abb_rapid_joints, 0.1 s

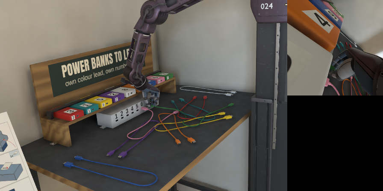R joints 22 76 -104 58 -63 54 -19, 39 -555 875, -4 1 -100, -98 19 4, 9, tips 12 28 104, 20 51 106, 5 49 105, -9 36 47, -18 35 43. Torso joints 873. Base. Camera 1119 243 1322, -76 -59 -29, -59 80 -9
MoveAbsJ [21.9,75.8,-103.7,58.5,-63.3,53.7,-19.4], vmax, fine, tool0;
g_MoveTo 8.9;
Set_thumb [12.3,28.3,104.0];
Set_index [20.3,50.6,105.9];
Set_middle [4.8,49.0,105.0];
Set_ring [-8.7,36.1,46.8];
Set_little [-18.2,34.8,43.0];
Set_torso [873.1];
Set_base [0.0,0.0,0.0];

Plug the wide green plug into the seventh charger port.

MoveAbsJ [21.6,75.6,-103.6,57.4,-62.8,53.9,-20.3], vmax, fine, tool0;
g_MoveTo 0.0;
Set_thumb [16.3,44.3,98.0];
Set_index [17.9,38.3,101.2];
Set_middle [4.9,43.3,102.4];
Set_ring [-8.8,36.3,46.4];
Set_little [-17.9,34.8,43.1];
